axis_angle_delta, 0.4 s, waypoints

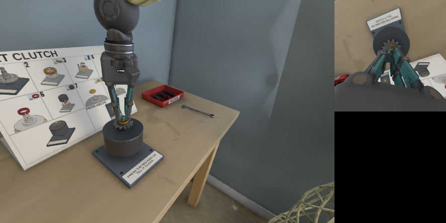R 837 -307 152, 0 0 -100, 99 11 0, 12. Camera 804 76 375, -20 -84 -50, -98 18 10

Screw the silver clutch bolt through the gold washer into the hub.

position: -0.4 -0.1 0.0; rotation: -0.01 0.02 -1.00 17.5; gripper: 1.0
